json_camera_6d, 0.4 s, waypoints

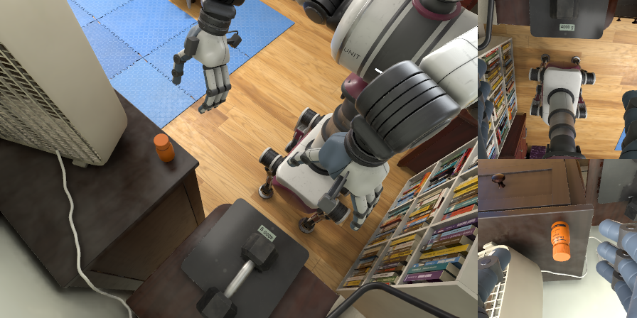R -100 -152 638, -34 67 66, 74 62 -25, 86, tips 0 -57 145, 23 48 147, 0 48 147, -23 48 147. L 158 49 502, -5 44 90, -75 -61 26, 126, tips 0 76 145, 23 -74 147, 0 -74 147, -23 -74 147. Camera 964, 5 -44 -90
{"right": {"position": [-0.100, -0.152, 0.638], "rotation": [0.580, -0.404, 0.708, 0.742, 0.620, -0.254], "gripper": 0.086, "thumb": [0.000, -0.057, 0.145], "index": [0.023, 0.048, 0.147], "middle": [0.000, 0.048, 0.147], "ring": [-0.023, 0.048, 0.147]}, "left": {"position": [0.158, 0.049, 0.502], "rotation": [-0.663, 0.657, -0.359, -0.747, -0.614, 0.255], "gripper": 0.126, "thumb": [0.000, 0.076, 0.145], "index": [0.023, -0.074, 0.147], "middle": [0.000, -0.074, 0.147], "ring": [-0.023, -0.074, 0.147]}}

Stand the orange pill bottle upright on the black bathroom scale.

{"right": {"position": [-0.127, -0.105, 0.678], "rotation": [0.482, -0.232, 0.845, 0.745, 0.616, -0.256], "gripper": 0.069, "thumb": [0.000, -0.041, 0.145], "index": [0.023, 0.038, 0.147], "middle": [0.000, 0.038, 0.147], "ring": [-0.023, 0.038, 0.147]}, "left": {"position": [0.158, 0.049, 0.502], "rotation": [-0.663, 0.657, -0.359, -0.747, -0.614, 0.256], "gripper": 0.126, "thumb": [0.000, 0.076, 0.145], "index": [0.023, -0.074, 0.147], "middle": [0.000, -0.074, 0.147], "ring": [-0.023, -0.074, 0.147]}}
